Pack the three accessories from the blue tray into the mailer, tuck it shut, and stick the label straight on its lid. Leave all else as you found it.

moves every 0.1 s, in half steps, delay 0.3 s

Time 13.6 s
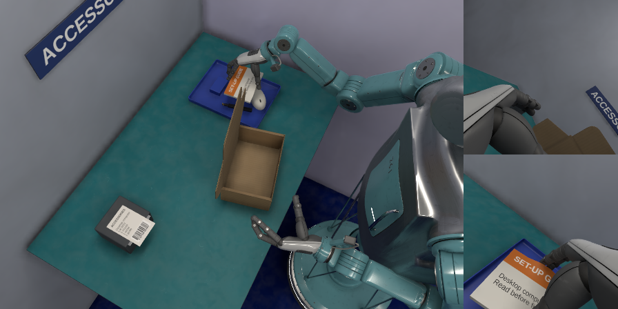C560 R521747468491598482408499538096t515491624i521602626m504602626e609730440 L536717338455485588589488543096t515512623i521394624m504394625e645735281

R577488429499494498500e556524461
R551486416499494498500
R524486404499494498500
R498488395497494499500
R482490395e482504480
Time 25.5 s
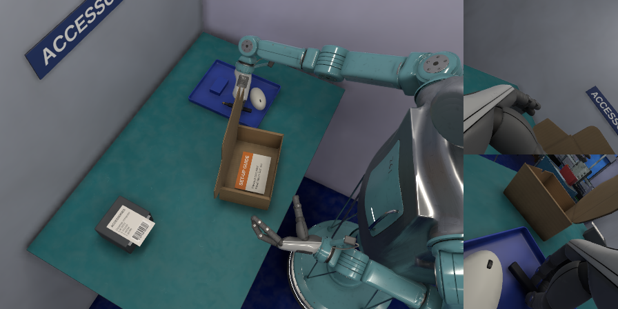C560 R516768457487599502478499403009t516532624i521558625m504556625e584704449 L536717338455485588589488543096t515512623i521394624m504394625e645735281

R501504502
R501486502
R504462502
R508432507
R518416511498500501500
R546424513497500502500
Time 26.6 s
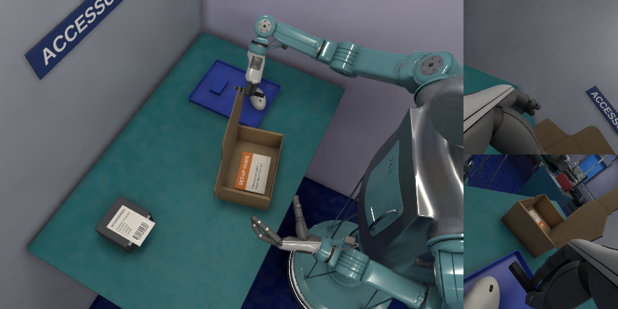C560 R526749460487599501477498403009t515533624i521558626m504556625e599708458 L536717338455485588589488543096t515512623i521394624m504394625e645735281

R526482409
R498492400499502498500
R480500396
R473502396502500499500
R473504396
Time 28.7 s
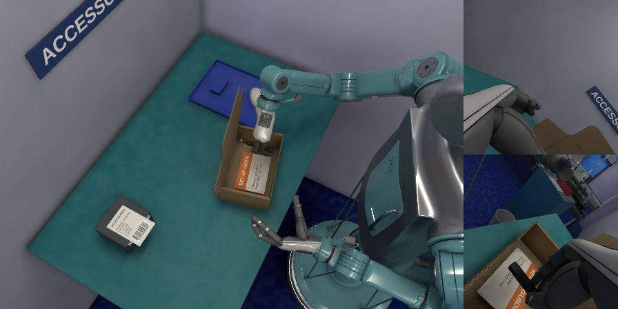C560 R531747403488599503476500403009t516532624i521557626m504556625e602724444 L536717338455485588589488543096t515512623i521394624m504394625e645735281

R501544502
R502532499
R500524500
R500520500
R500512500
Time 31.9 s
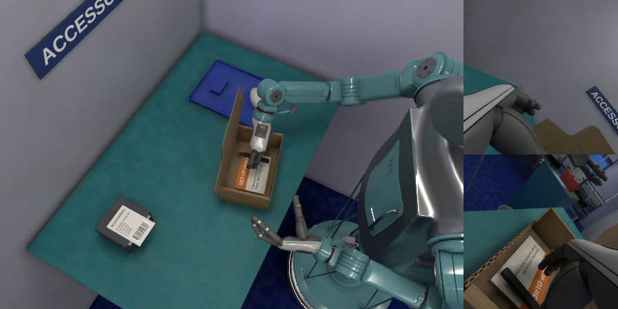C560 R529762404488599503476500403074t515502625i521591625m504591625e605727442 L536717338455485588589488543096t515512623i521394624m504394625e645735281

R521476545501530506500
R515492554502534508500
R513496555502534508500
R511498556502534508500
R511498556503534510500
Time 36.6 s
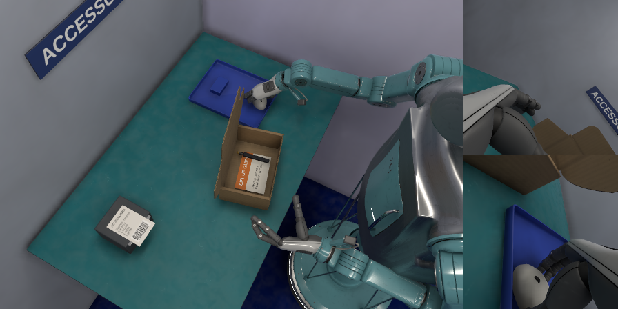C560 R535768466490591541403500476051t515510625i521577625m504576625e633731446 L536717338455485588589488543096t515512623i521394624m504394625e645735281

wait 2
R500498500500498500500
R500480500
R500454500502496499500
R502428492502488496500
R507414475501478493500
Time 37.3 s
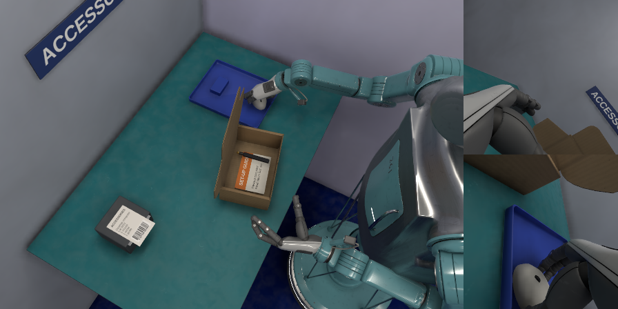C560 R535768466489591541403500475049t515512624i521576625m504576625e633731446 L536717338455485588589488543096t515512623i521394624m504394625e645735281

R518426443501472490500
R528452415501470490500
R528466399500468491500
R524470397499466494500e493504495
R517474396499464498500
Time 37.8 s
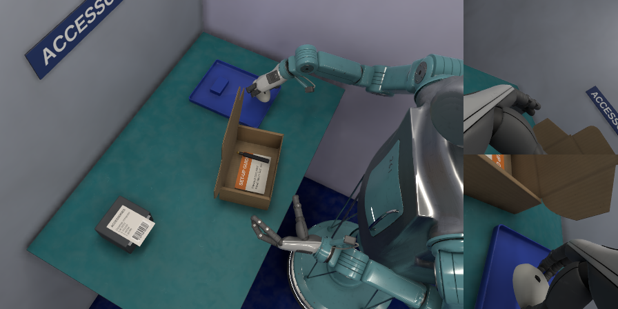C560 R537751460488590541408505462049t515512624i521576625m504576625e632726453 L536717338455485588589488543096t515512623i521394624m504394625e645735281

R508478397497464502500
R498484400495462503500
R489488400495462503500
R480494403497462502500
R473500405498462504500e447512468
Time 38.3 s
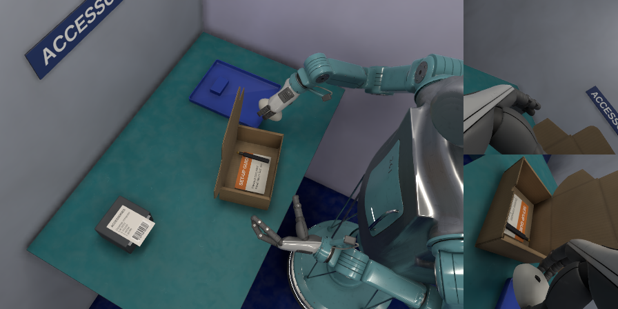C560 R542744436480591537422508438049t515512624i521576625m504576625e630726453 L536717338455485588589488543096t515512623i521394624m504394625e645735281

R469502405496462505500e447514463
R468502403495462503500t501511499e444510463
R468502408495464503500e444504463
R470502416496466505500
R478500437498474504500
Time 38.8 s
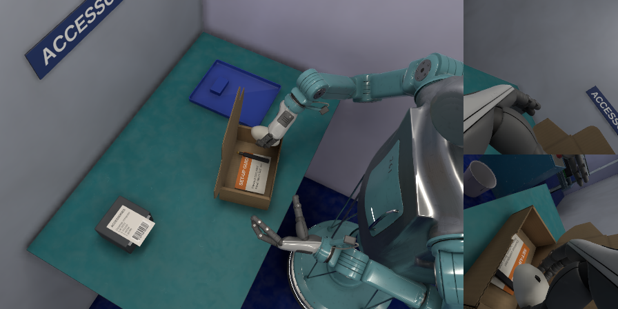C560 R537742409467591524448504414049t515512624i521576625m504576625e618729446 L536717338455485588589488543096t515512623i521394624m504394625e645735281

R487500461498484501500
R495500482
R499500494498498501500
hold
hold
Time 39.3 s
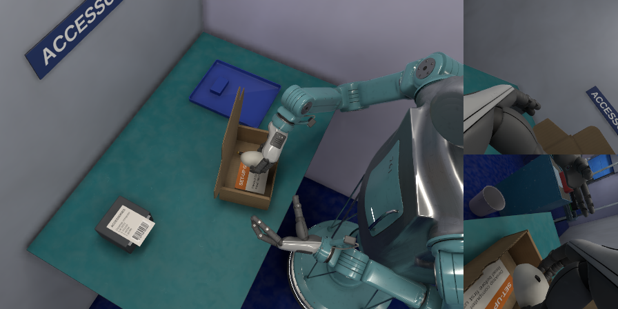C560 R529742387459591511476501403049t515512624i521576625m504576625e606729438 L536717338455485588589488543096t515512623i521394624m504394625e645735281

R489514504
R480532505
R481554504
R490568503
R497570502
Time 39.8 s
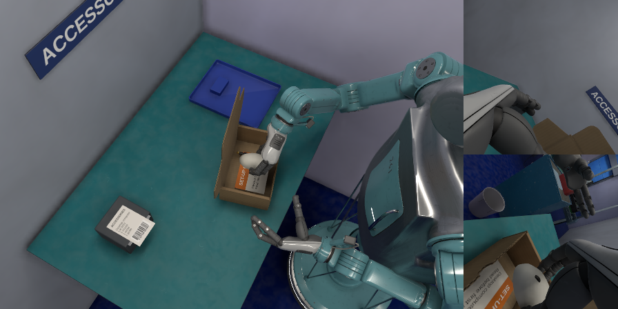C560 R528743386458590510477500403049t515512624i521576625m504576625e606729438 L536717338455485588589488543096t515512623i521394624m504394625e645735281

R501562502
R500546500
R500532500
R500526500
R502522499
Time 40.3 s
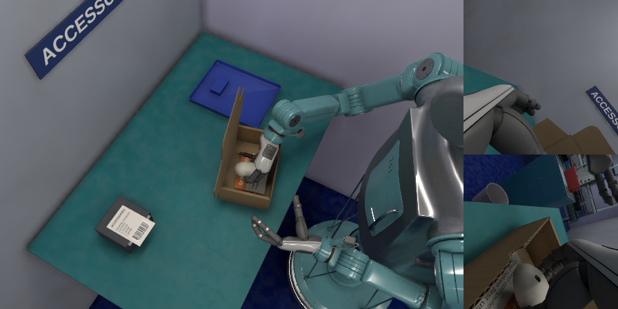C560 R525758387459591510477500403049t515512624i521576625m504576625e610732437 L536717338455485588589488543096t515512623i521394624m504394625e645735281

R500512500
Re502504492
hold
hold
Rt501508499i499494499m500497499
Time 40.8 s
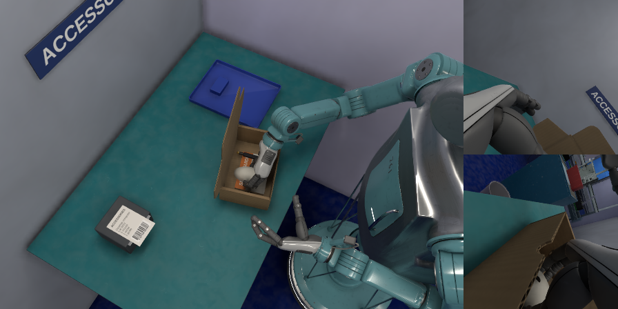C560 R525766387458590510477500403049t515512624i521576625m504576625e612733436 L536717338455485588589488543096t515512623i521394624m504394625e645735281

Rt500503500i500498500m500499500
Rt500499500i500501500m500501500
Rt500499500i500502500m500502500
Rt500499500i500502500m500502500
Rt500498500i500502500m500503500
Rt500495500i500507500m500507500
Rt500493500i500511500m500510500
Rt500496500
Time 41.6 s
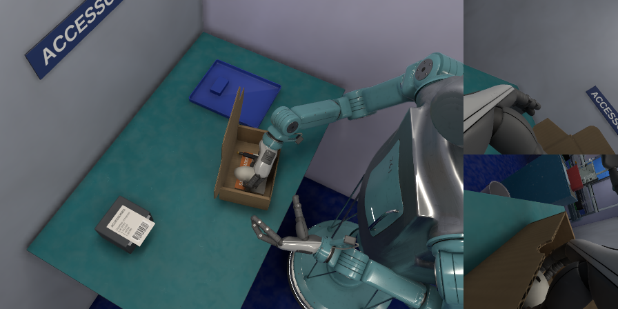C560 R525766387459590510477500403053t515510624i521578625m504578625e612733435 L536717338455485588589488543096t515512623i521394624m504394625e645735281

Ri500504500
hold
R500498500
hold
R500498500
R500496500
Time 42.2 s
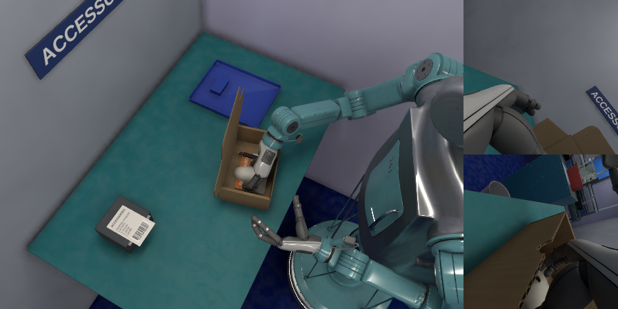C560 R525766387459590510477500403069t515505624i521589625m504589625e612733435 L536717338455485588589488543096t515512623i521394624m504394625e645735281

R500482500
R500466500
R500444500
R502426499
R508422498
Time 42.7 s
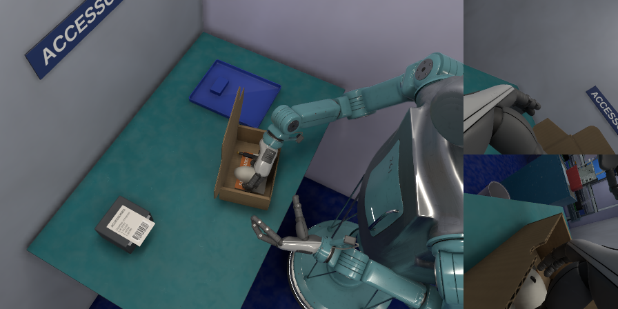C560 R525764387458590510477500403069t515504624i521589625m504589625e611733435 L536717338455485588589488543096t515512623i521394624m504394625e645735281

R517430497
R517448497
R511468496
R505486497
R502496499
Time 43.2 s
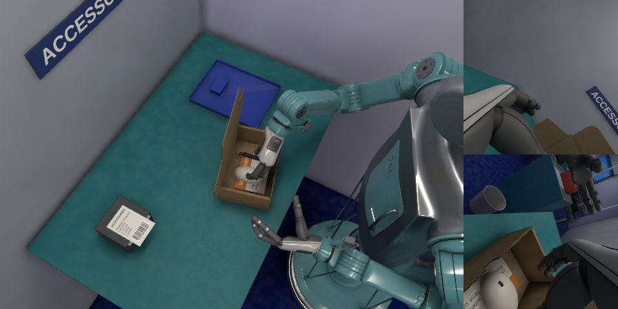C560 R528745386458590510477500403069t515504624i521589625m504589625e607730438 L536717338455485588589488543096t515512623i521394624m504394625e645735281

hold
hold
B499502496
B494507484
B488513468
B483519453
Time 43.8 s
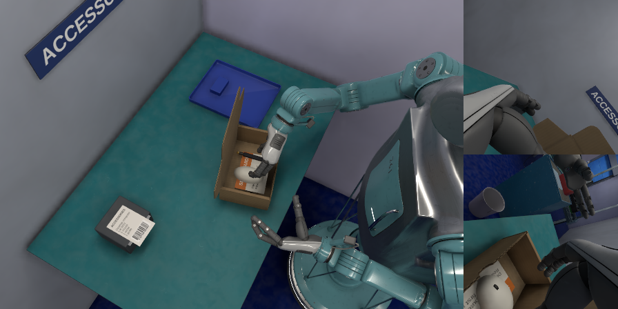C560 R529742386459590510477500403069t515504624i521589625m504589625e606729438 L536717338455485588589488543096t515512623i521394624m504394625e645735281

B479524443
B476526437
B476527435
B478526438
B481522446
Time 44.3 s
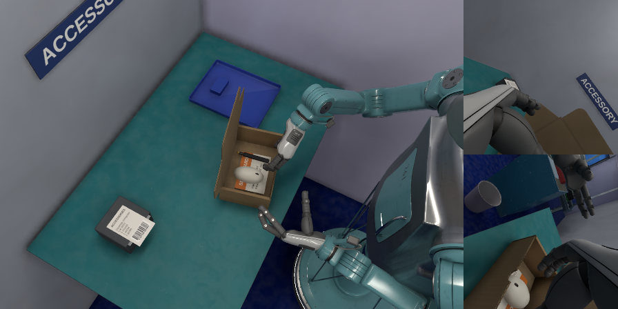C560 R541742391460590515464500407069t515504624i521589625m504589625e624729433 L541717343468485594594488531096t515512623i521394624m504394625e642735271

B485517458
B490511473
B496504489
hold
hold
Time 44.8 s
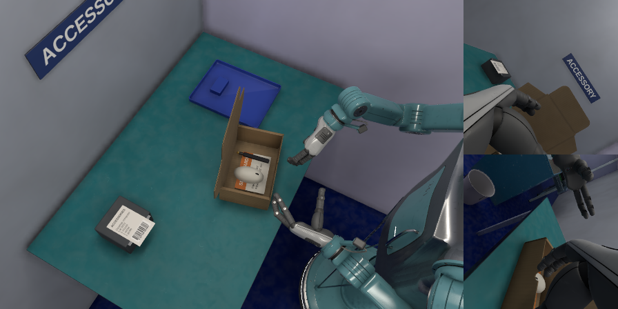C560 R562742396464590524444500417069t515504624i521589625m504589625e652729418 L552717348489485598599488509096t515512623i521394624m504394625e634735257

R497498506496504500500t500506500i500494500m500494500 L496500500498500501500t500495501i500505501m500506500 B499501499
R493496516490508499500t500511500i500488500m500489500 L492500498497500499500t500489501i500511501m500511500
R486496528481514499500t500512500i500489500m500489500 L485500497495498499500t500489501i500512501m500512500
R482496540476520498500t500503500i500498500m500499500 L479500500493498499500t500488500i500511500m500512500
R480496546473524497500i500499500m500499500 L475500500491498500500t500488500i500511500m500512500
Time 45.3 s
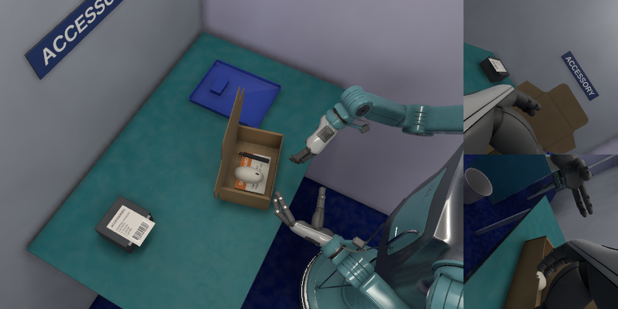C560 R563742397465591523441498420063t515507625i521585625m504585625e655729416 L552717349491486599599488507096t515509624i521398625m504397625e633735255

R479494544471524498500t500498500 L471500498491498500500t500488500i500511500m500512500
R482494545471524498500t500504500i500496500m500497500 L467500498488496500500t500488500i500511500m500512500
R480494546470524496500t500502500i500498500 L465502499487496501500t500496500i500502500m500501500
R480494546470524496500t500502500m500499500 L464500497487496501500t501485498i500508499m500504499
R480494546473524497500t500506499i500496499m500498499 L462502498486498499500t500499500i500503500m500503500e461512508
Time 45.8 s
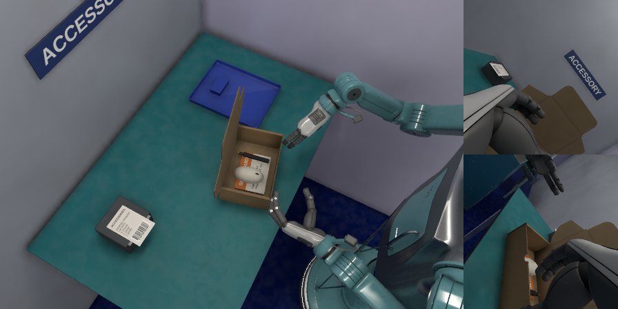C560 R559741407470595507426482435050t515513625i521578625m504579625e653728417 L546718348489493599599488510057t515490624i521417626m504417625e629737258

R480496546473524497500t500502500i500499500m500499500 L462502498486498499500t500496500i500505500m500503500e452512500
R480496546471524498500i500501500 L462502498487496501500t501486497i500512498m500508499e447510496
R480494546471524498500 L462500498487496501500t500501500i500499500m500501500e446506494
R479494544473524497500 L462500498486496499500e442504491
R478494542473524497500 L462502498486496499500i500493501e439502491
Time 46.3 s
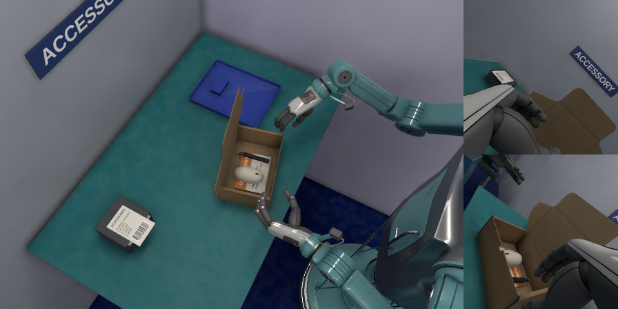C560 R554740419473595487414470459042t515518624i521575625m504576625e650727417 L536719348487506599599490514041t516480624i521425625m504423625e620740261

R480494541473524497500 L462502498487496501500e441500490
R480492541471524498500 L461500499487496501500e447498496
R478492538471524498500 L462500498486498499500e452498504
R477490536473524497500 L462502498486498499500e457498509
R476488534473524497500 L462502498487496501500e459496509
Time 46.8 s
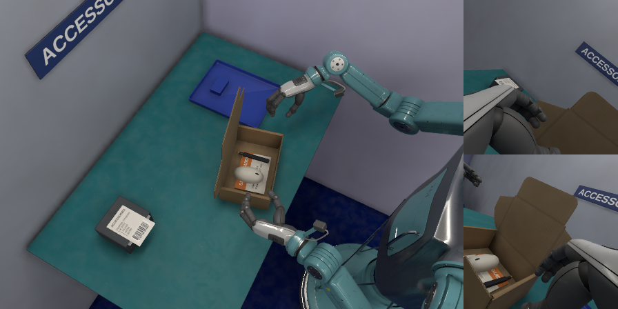C560 R548738429470590469407465488043t515518625i521576625m504576625e644725418 L525719348483518597598492519043t515482624i521424625m504424625e605741258

R475486533471524498500 L462502498487496501500e459494509
R473488529471524498500 L463500500487496501500
R472486527473524497500 L462500501486496499500
R472484527473524497500 L461500499486498499500
R473482525473524497500 L462502498487498501500
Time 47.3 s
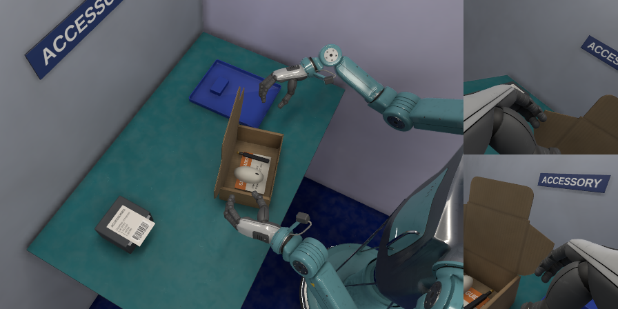C560 R541734438464580452407468518043t515518625i521576625m504576625e639721419 L515720347480530593597494522043t515482624i521424625m504424625e593740260

R471480521473524497500 L462502498487496501500
R469480518471524498500 L465502499487496501500
R468478516471526498500 L468500500487496501500
R466478513471524498500e486484503 L472500500488498500500
R465478511473524497500e487482505 L477500499493498499500
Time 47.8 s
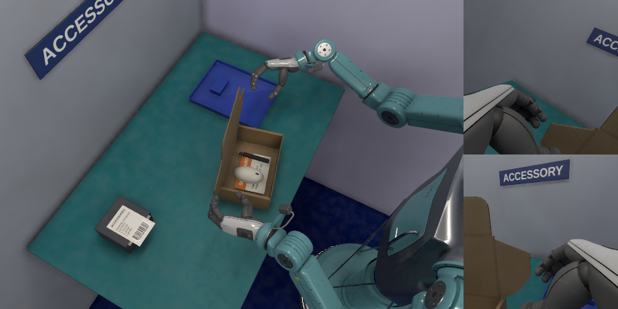C560 R533729444454567442413479545043t515518625i521576625m504576625e632717419 L505721347478542588597497526043t515482624i521424625m504424625e582738263

R469480511475522496500e487484505 L481500499494498501500
R473482506477518497500e491488505 L486502499496498500500
R481486506486514499500e496490505 L490500499497500499500
R489492504491508500500 L494500501497500499500
hold
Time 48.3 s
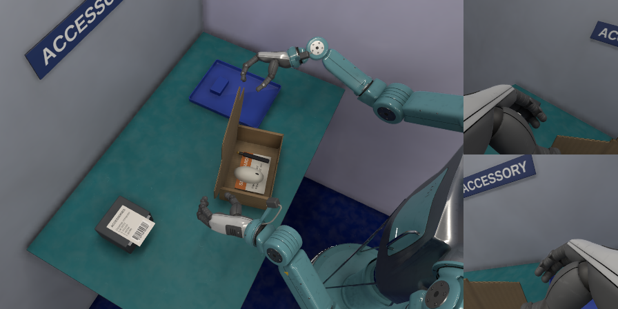C560 R524723447443553437424496565043t515518625i521576625m504576625e628712420 L498721346476549584596500528043t515482624i521424625m504424625e576736265

hold
L500500500
hold
R499500498t500503500i500498500m500497500 L501500502t500497500i500503500m500503500
R496502484t500505500i500495500m500495500 L503502517t500495500i500505500m500505500
R489504469t500505500e510512497 L505504534i500505500
R484508456t500505500i500496500m500495500e510516494 L508506546t500496500i500505500m500505500
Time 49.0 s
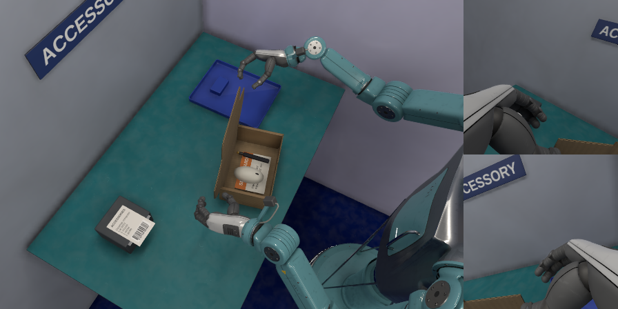C560 R522721448440550437428500569043t515518625i521576625m504576625e627711420 L497721346476550583596500528043t515482624i521424625m504424625e574735266

R484508452t500505500i500496500m500495500e508516491 L507508549t500496500i500505500m500505500
R487506457t500505500i500496500m500495500e505512493 L506506543i500505500m500505500
R490506471t500505500i500496500m500495500e505506497 L505504529t499496500i500506500m500505500
R497502486t500505500i500496500m500495500 L504502516t499496500i500506500m500505500
Rt500505500i500496500m500495500 Lt500496500i500506500m500505500
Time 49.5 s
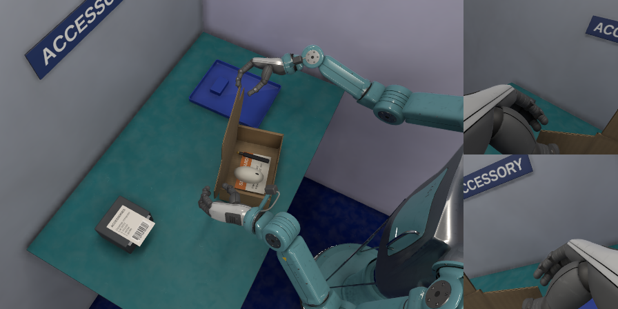C560 R519722439440550437428500569030t515524625i521570625m504569625e628714419 L498722355476550583596500528030t516476624i521431626m504431625e574736273

R500500500t500505500i500496500m500495500 Lt500496500i500506500m500505500
Rt500505500i500496500m500495500 Lt500496500i500506500m500505500
Rt500505500i500495500m500495500 Lt500496500i500506500m500505500
Rt500505500i500495500m500495500 Lt500496500i500506500m500505500
Rt500505500i500495500m500495500 Lt500496500i500506500m500505500
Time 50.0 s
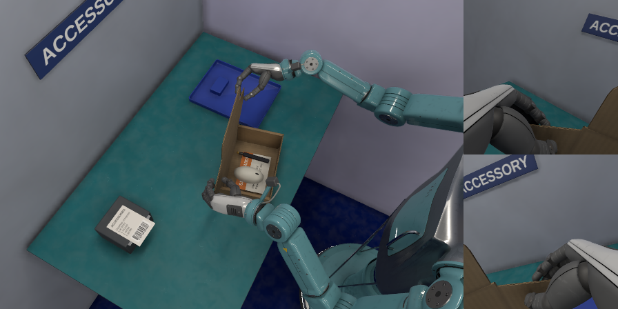C560 R518723435440550437428500569016t515532625i521564625m504561625e629714418 L499723359476550583596500528016t515471624i521440626m504439625e575736277

Rt500500499i500495500m499500500 Lt500496500m500501500
Rt500500499i500495500 Lt500495500
Ri500495500m500500499 Lt500497499i500505498m500502499
Rt500503499i500499499m500497499 Lt501491497i499509497m500505498
Rt501509498i499496498m501495499 Lt502486494i499512495m500506497
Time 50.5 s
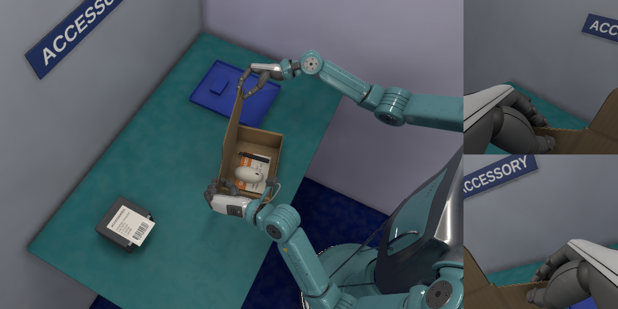C560 R518723435440550437428500569005t515536625i521556625m504557626e629714418 L499723359476550583596500528004t515465625i521448626m504445626e575736277

Rt501515496i499494497m500494498 L498502501t502484494
R498500501t502516495i499492497m500494497 Lt502484494m500505498
Rm500493497
Ri500491497
hold
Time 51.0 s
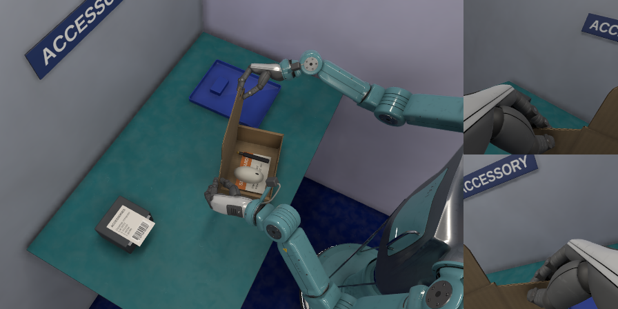C560 R518723435440550437428500569002t515537624i521552625m504556626e629714418 L499723359476550583596500528000t515464624i522451625m504447625e575736277

hold
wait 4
R502502499500502500500
R510502497501508497500 L509500500498494501500e504502500
R518502492501514497500 L521502500497486499500e512504505
R530502483501522497500 L536502503497476499500e524508518
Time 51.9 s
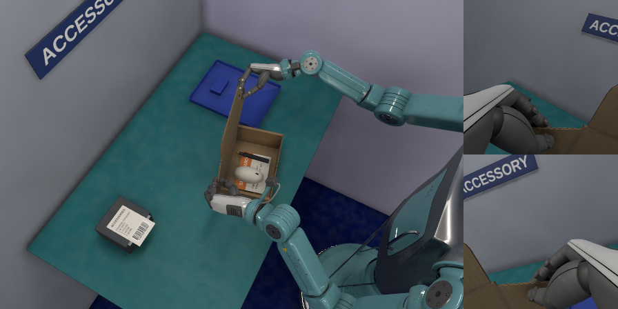C560 R518723435440550437428500569000t515538624i522551625m504555626e628714418 L499723359476550583596500528000t515463624i522451625m504447625e575736277

R537504472501530497500 L546502508497468499500e529510532
R537504460502534496500e541554458 L551502517496466498500e527506544
R530502451501536497500e532544454 L551502529498464497500e520500555
R518502443501538497500e516534452 L546502541499464498500t503487496i497511495m501507497e505490566
R512504440501536497500e505526456 L540502546499464498500e492482567
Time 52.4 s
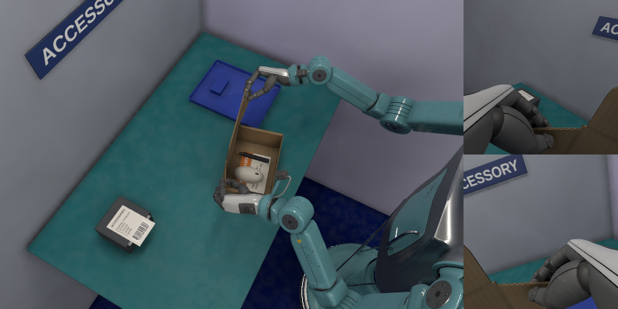C560 R523723433432552448440500580000t515539624i522551625m504556626e636723414 L505724359463552577590501543000t515462623i522451625m504446625e579738280

R510506448500528500500e506518467 L536506539499472498500m501502499e487482551
R514512460499518503500t500514495m501498499e517516481 L535514529501482502500e493490527
R525522472497508506500e535516496 L538524515504494502500e508504498
R532530479496498509500e548518500 L542532506506502503500e522514478
R534536483496494509500e554520494 L542540501507506505500t500485494
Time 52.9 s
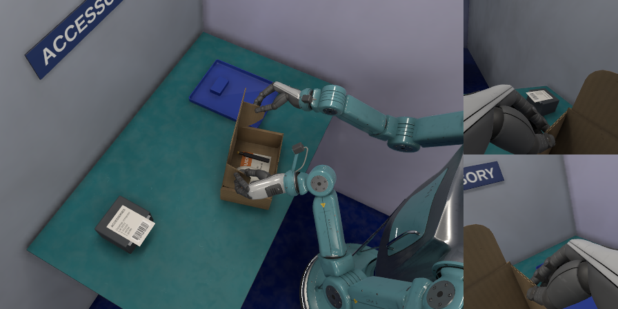C560 R529724422420554474469500595000t517539624i522554626m504551624e641731404 L515724366441553561572500570000t516463624i519447626m504450624e580735294

R531540482496494509500e553520488 L539544501507506505500
R528546484496494509500e551518485 L535548501507508505500
R524550486494494510500e547514482 L532552500507508505500
R521552488494494510500e543512482 L528556500508506507500
R516552488494494510500t502516494i498488495m500499499e536510482 L523556503508506507500
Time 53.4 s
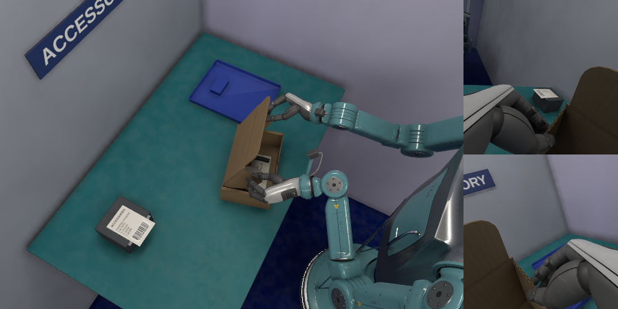C560 R538731419414546476472499596000t516538625i522555626m505553625e654736402 L524730365435545561569501573001t516463624i519446626m505448625e584738289

R510548490496496509500e525508483 L515550503506506503500
R504538491497496506500e515504487 L509540504505506501500
R501524493 L506528506
hold
hold
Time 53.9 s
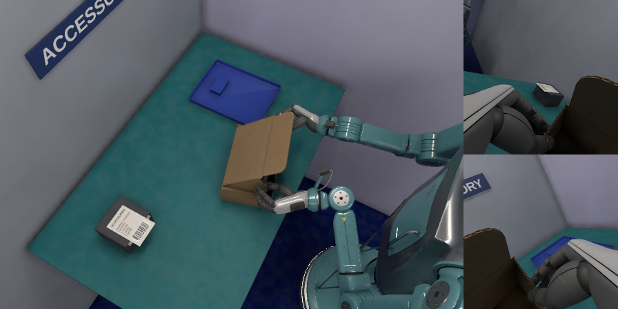C560 R544741417411536473471500596001t514538624i522555626m505554625e665740396 L530740364433536565570501571002t515464624i519446626m505447625e590741281

R494504494
Rt503512496i498490496m500498500 Lt502488496i500512496m500502499
R494502494t501504499i499497499m500499500 L499504507t501496499i500504499m500501500
Rt500499500i500501500m500501500 Lt500501500i500499500m500499500
R495500496t500499500i501501500m500502500 L499502505t500501500m500498500
R496498498t500499500i501501500m500503500 Lt500501500i500499500m500497500
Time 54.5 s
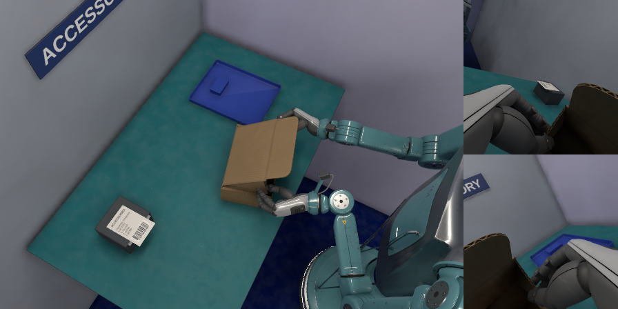C560 R545744417410534472470500595001t514538624i522555626m505554625e666740395 L531744363433534566570501571003t514464624i520446626m505447625e590741280

Rt500498500i500501500m500503500 L498500504500502500500t500502499i499499499m500497500
R499496498t500495500i500505500m500506500 L500498500500502500500t500505500i499492500m500493500
R514492504500498500500t500490500i500511499m500511500 L510492485t500511500i500489497m500488500
R532480512503498501500t501486499i500517498m500515500 L518486467500504496500t501515500i501480497m500485500
R538456515514492504500t501484499i498518498m500516500 L500482440501508486500t501517500i502482498m500484500
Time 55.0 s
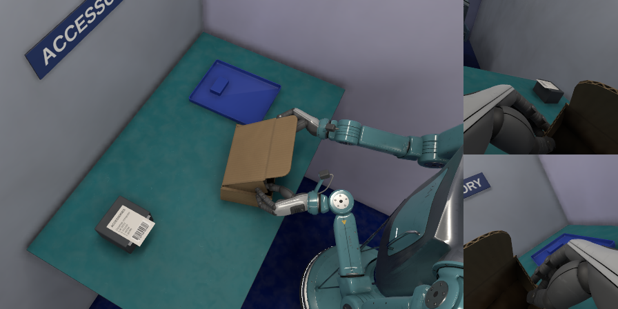C560 R544744416410534471469500595007t514535625i523559626m505557625e666740396 L531744364434534567571500570009t514467624i519442627m505444625e590741280

R534432515524486505500i499510500 L470478423504514475500t500518500i501483500m499482500e474492414
R522420515531482506500t500494500 L445478428506518469500t500518500i501486501m499481500e452482415
R514416513532482507500i500499500 L433480446506520469500t500518500i501485501m500482500e440474431
R508420507532482507500i500499500 L426480475504520470500t501517499i500484500m500482500e431470463
R503424498532482507500 L420480502503520469500t500511499i500491501e424468492
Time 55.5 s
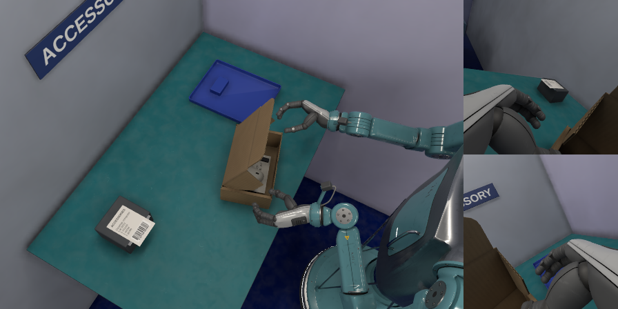C560 R551735419411535469464490593045t515518624i521580625m505576625e673737404 L531740353442540571575492566052t515488624i520419624m505422625e589741267

R498428488532482507500 L416482522505520468500t500504500i500496500e420466518
R493432476530482508500 L414482535505520468500i500498500e422464533
R490438466530482508500 L420484541505518468500i500499500e426460544
R487442461532482507500 L430486547505518468500e434458549
R484446456532482507500 L447494556505520468500
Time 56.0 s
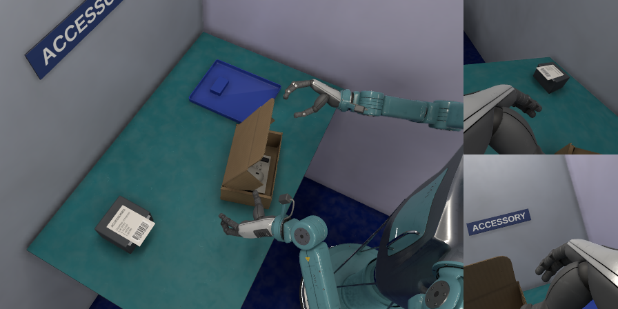C560 R554716420414539466452465581048t515515624i521579625m505578625e676727422 L514736347466549581580469552096t515510624i521399626m504399625e570733260

R483450450532482507500 L460500564505520468500
R481458446531480506500 L481506575505520468500
R478466446531480506500 L498512582505520468500
R470480443530482508500 L514518589505518468500
R464494440530482508500 L523520593504518470500
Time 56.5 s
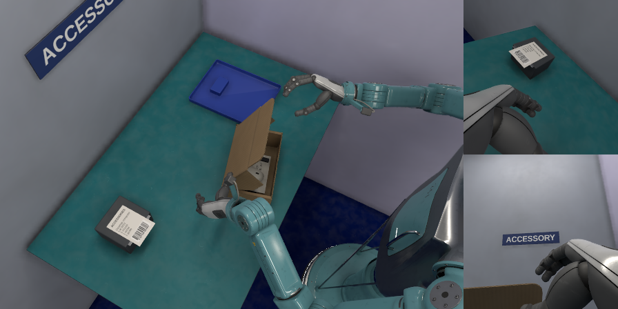C560 R550700410417543465444441558048t515515624i521579625m505578625e669718431 L496732360496550586575444536096t515509624i521398625m504398625e554722274

R459508440529482507500 L526520591505518472500
R460514447526484506500 L523520581503516473500
R472512463519490505500 L515514558503512480500
R484506479511494503500 L506508535502506487500
R492502491 L502504515
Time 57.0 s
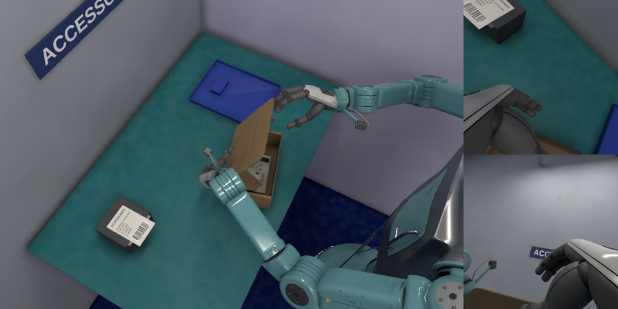C560 R542695393421549464441423526048t515515624i521579625m505578625e656714433 L500736385529542586558421519096t515509624i521398625m504398625e550713296

R499500498502498499500 L500502504
Re499492507
R500500500500500500500
hold
hold
